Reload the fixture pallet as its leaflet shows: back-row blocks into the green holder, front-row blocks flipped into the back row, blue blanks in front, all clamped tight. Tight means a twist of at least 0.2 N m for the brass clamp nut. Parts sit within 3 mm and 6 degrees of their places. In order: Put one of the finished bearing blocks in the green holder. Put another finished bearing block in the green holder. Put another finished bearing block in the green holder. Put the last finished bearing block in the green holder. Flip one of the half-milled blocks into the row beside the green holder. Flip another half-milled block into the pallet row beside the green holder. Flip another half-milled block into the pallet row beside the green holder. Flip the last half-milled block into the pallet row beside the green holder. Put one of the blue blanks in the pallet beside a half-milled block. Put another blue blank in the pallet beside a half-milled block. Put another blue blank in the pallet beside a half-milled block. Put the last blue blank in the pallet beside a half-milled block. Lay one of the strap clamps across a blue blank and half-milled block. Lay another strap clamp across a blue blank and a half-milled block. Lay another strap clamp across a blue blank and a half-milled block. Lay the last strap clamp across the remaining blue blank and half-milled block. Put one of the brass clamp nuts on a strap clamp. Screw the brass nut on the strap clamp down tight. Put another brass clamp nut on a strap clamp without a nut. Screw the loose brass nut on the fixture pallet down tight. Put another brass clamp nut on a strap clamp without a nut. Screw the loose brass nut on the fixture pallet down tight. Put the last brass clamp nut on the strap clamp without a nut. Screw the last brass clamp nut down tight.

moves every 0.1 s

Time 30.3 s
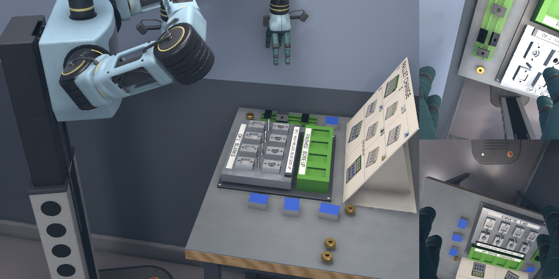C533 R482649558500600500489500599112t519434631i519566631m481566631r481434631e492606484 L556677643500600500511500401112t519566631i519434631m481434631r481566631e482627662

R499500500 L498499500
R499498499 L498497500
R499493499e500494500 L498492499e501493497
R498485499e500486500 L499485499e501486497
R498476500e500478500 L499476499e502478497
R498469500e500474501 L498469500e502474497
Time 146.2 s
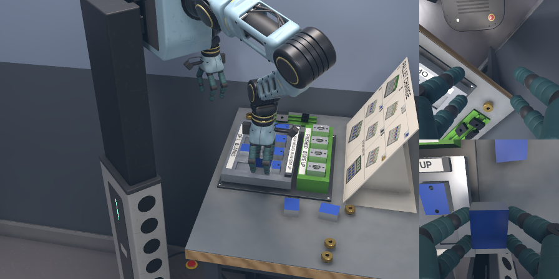C533 R538710541500600500476500403033t518475630i519525630m481525631r481475630e550608482 L503705632501600500454500589052t519534631i519466631m481466631r481534631e434662663

R510480548500498499500t500524491i500462481m500462480r500537482
R485496554t500525490i500461480m500461479r500538481
R467510554500498499500
R463522544r500537482
R468529531t500524491m500461480
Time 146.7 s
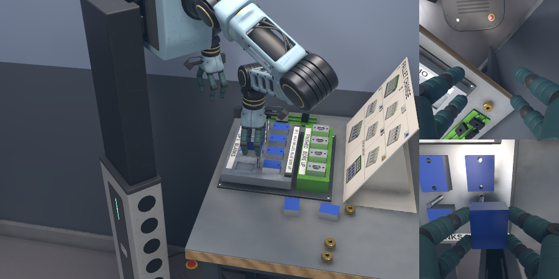C533 R530712560501600500478500402033t518475630i519525630m481525631r481475630e554627493 L503705632501600500454500589052t519534631i519466631m481466631r481534631e434662663

R479531517
R489528508
R495523502
R498518500
R499512500
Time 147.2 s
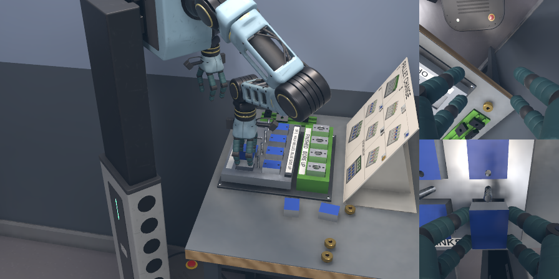C533 R527722563501600500478500402033t518475630i519525630m481525631r481475630e553637499 L503705632501600500454500589052t519534631i519466631m481466631r481534631e434662663

Ri500462481m500462480r500536482
hold
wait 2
R499501500499500501500
R498504501499500502500
R499508501
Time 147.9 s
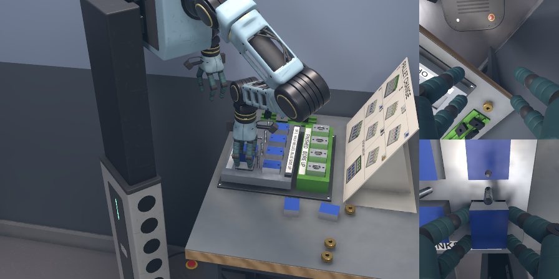C533 R526724563500600499478499402033t518475630i519525630m481525631r481475630e553638499 L503705632501600500454501589052t519534631i519466631m481466631r481534631e434662663

R499510501499501501500
hold
R498504500
R499501499500500500500
hold
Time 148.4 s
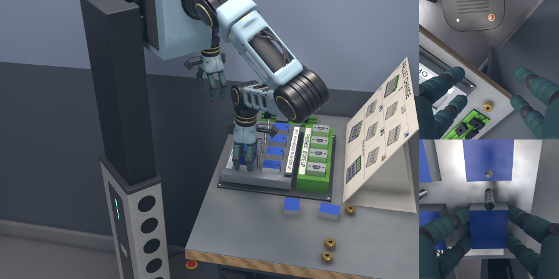C533 R526727564499600498478498403033t518475630i519525630m481525631r481475630e553639500 L503705632501600500454501589052t519534631i519466631m481466631r481534631e434662663

hold
Rt500518494i500470487m500470487r500529489
R499499500t500506498i500489497m500489497r500510497
Rt500499500i500501500m500501500r500499500
R499497500t500497500i500503500m500503500r500497500
R500487498500502500500t500496500i500505500m500505500r500496500
R502475495500505500500t500493501i500507500m500508500r500493500
R510466484500517499500m500506500
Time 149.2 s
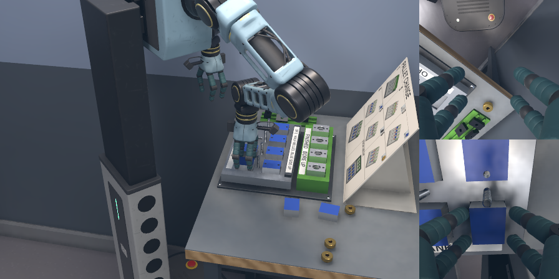C533 R527723563499600499476498403044t518470630i519530631m481530631r481470631e553637499 L503705632501600500454501589052t519534631i519466631m481466631r481534631e434662663

R519463471500531499500
R530469455500548499500
R538479443500561499500
R543492436500569499500
R545505435500571498500
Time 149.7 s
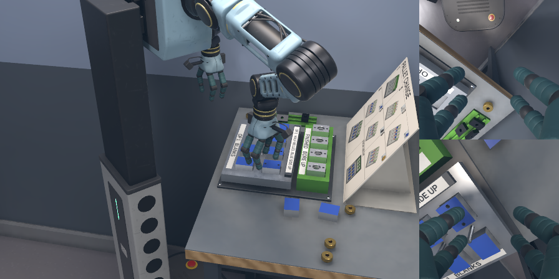C533 R540713546499600500421499438052t518466631i519534631m481534631r481466631e551614485 L503705632501600500454501589052t519534631i519466631m481466631r481534631e434662663

R544520438500568498500
R540533444500561499500
R529539458500545499500
R518538473500528499500
R508527487499514499500
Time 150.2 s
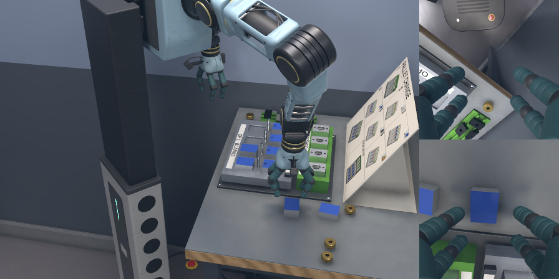C533 R555725526500600501401500511052t518466631i519534631m481534631r481466631e550608482 L503705632501600500454501589052t519534631i519466631m481466631r481534631e434662663

hold
hold
hold
hold
hold
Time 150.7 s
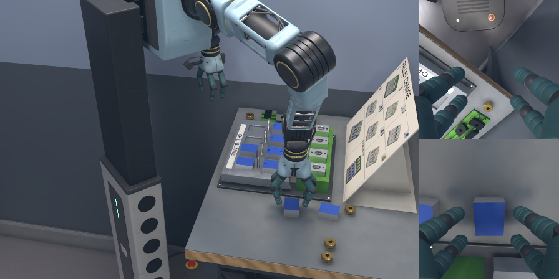C533 R556729525500600500401500516052t518466631i519534631m481534631r481466631e550610483 L503705632501600500454500589052t519534631i519466631m481466631r481534631e434662663

R499506501
R498511502
R498516502
R499517501
R499513501
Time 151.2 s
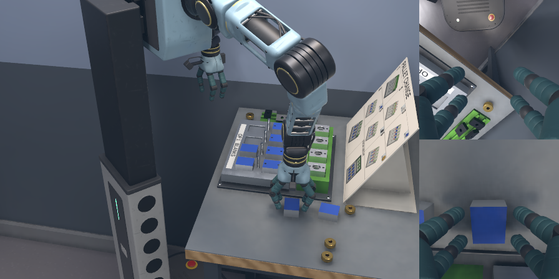C533 R556734525500600500401500516052t518466631i519534631m481534631r481466631e550614484 L503705632501600500454500589052t519534631i519466631m481466631r481534631e434662663

R499507500
hold
hold
hold
R499500500501500500500t500505500i500495500m500495500r500506500
Rr500510500
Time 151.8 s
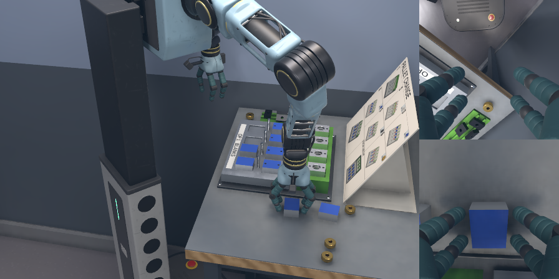C533 R556735525500600500401500516047t518468631i519532631m481532631r481468631e550616484 L503705632501600500454500589052t519534631i519466631m481466631r481534631e434662663

R499500500t500505500m500495500r500505500
Rt500505500i500496500m500495500r500505500
Rt500505500i500496500m500495500r500504500
Ri500496500
Rt500505499i500492499m500492499r500508499
R498498501t500518494i500473491m500472490r500527490
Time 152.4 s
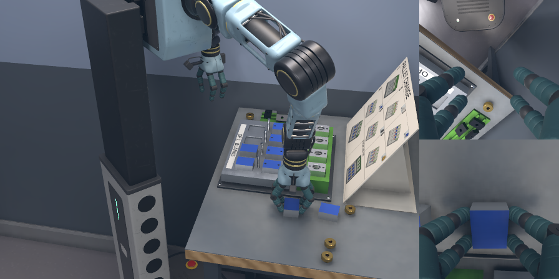C533 R556735525500600500401500516036t518474631i519526631m481526631r481474631e550616484 L503705632501600500454500589052t519534631i519466631m481466631r481534631e434662663

R498492501t500529487i500459479m500458478r500542478
R498483503500498500500i500459478m500458477r500541477
R496468511500493500500t500524490i500463482m500462481r500537481
R493456523499486500500t500522492i500465484m500464483r500534484
R489452541500477500500t500521492i500467485m500466484r500533485
